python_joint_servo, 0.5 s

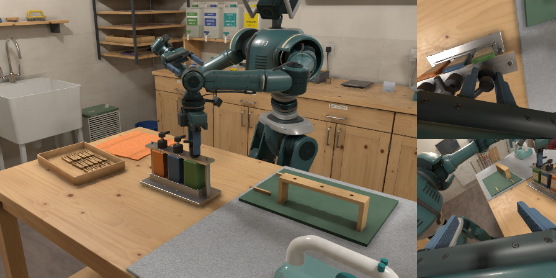R joints 52 32 -31 101 -57 87 -36, 393 -54 316, -36 88 -32, 93 31 -22, 110. L joints 84 55 -81 70 -94 93 -166, 537 416 151, -1 0 -100, 0 100 0, 31. Torso joints 475. Base. Camera 883 1449 565, -33 -88 -33, -93 36 -1
right.servo_j([0.906, 0.556, -0.533, 1.762, -1.001, 1.523, -0.629])
right.gripper.move(0.110)
left.servo_j([1.471, 0.962, -1.418, 1.221, -1.647, 1.623, -2.893])
left.gripper.move(0.031)
torso.move(0.475)
base.move(0.000, 0.000, 0.000)

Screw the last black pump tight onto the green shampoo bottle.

left.servo_j([1.471, 0.962, -1.418, 1.220, -1.646, 1.623, -2.894])
left.gripper.move(0.069)
